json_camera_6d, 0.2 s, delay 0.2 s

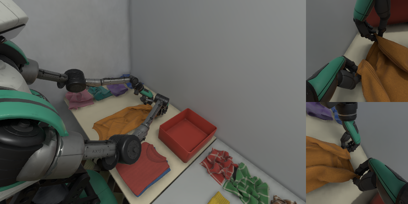R 33 75 947, -7 78 63, 16 -61 77, 0, tips 16 42 123, 21 57 125, 4 57 125, -13 52 122, -27 54 109. L -45 20 1064, -11 77 63, -99 0 -17, 0, tips 16 -44 121, 21 -60 125, 4 -57 124, -13 -55 122, -27 -57 109. Base. Camera 707, 8 -77 -63
{"right": {"position": [0.033, 0.075, 0.947], "rotation": [-0.984, -0.156, 0.086, 0.165, -0.611, 0.774], "gripper": 0.000, "thumb": [0.016, 0.042, 0.123], "index": [0.021, 0.057, 0.125], "middle": [0.004, 0.057, 0.125], "ring": [-0.013, 0.052, 0.122], "little": [-0.027, 0.054, 0.109]}, "left": {"position": [-0.045, 0.020, 1.064], "rotation": [0.129, 0.636, -0.761, -0.985, -0.003, -0.170], "gripper": 0.000, "thumb": [0.016, -0.044, 0.121], "index": [0.021, -0.060, 0.125], "middle": [0.004, -0.057, 0.124], "ring": [-0.013, -0.055, 0.122], "little": [-0.027, -0.057, 0.109]}, "base": [0.000, 0.000, 0.000]}

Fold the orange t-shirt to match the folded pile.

{"right": {"position": [0.027, 0.069, 0.944], "rotation": [-0.982, -0.164, 0.094, 0.176, -0.610, 0.773], "gripper": 0.000, "thumb": [0.017, 0.055, 0.117], "index": [0.020, 0.047, 0.121], "middle": [0.005, 0.053, 0.123], "ring": [-0.013, 0.052, 0.122], "little": [-0.027, 0.054, 0.109]}, "left": {"position": [-0.054, 0.006, 1.054], "rotation": [0.119, 0.636, -0.762, -0.987, -0.008, -0.160], "gripper": 0.000, "thumb": [0.017, -0.053, 0.117], "index": [0.020, -0.051, 0.122], "middle": [0.004, -0.056, 0.123], "ring": [-0.013, -0.055, 0.122], "little": [-0.027, -0.057, 0.109]}, "base": [0.000, 0.000, 0.000]}
